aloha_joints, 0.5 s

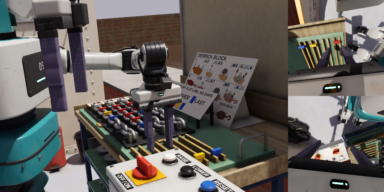R joints 144 57 -100 119 -46 106 -114, 289 -235 329, 0 0 -100, 0 100 0, 128. L joints 83 21 -78 99 -95 101 15, 433 55 102, 0 1 -100, -88 -47 0, 48. Torso joints 366. Base. Camera 470 -797 454, -8 97 -24, 99 7 -8
[1.443, 0.371, -1.355, 1.724, -1.663, 1.762, 0.255, 0.37, 2.513, 0.989, -1.737, 2.077, -0.806, 1.858, -1.982, 1.00, 0.366, 0.000, 0.000, 0.000]

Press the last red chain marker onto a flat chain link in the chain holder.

[1.414, 0.323, -1.383, 1.687, -1.705, 1.722, 0.261, 0.37, 2.513, 0.990, -1.737, 2.077, -0.806, 1.857, -1.983, 1.00, 0.366, 0.000, 0.000, 0.000]
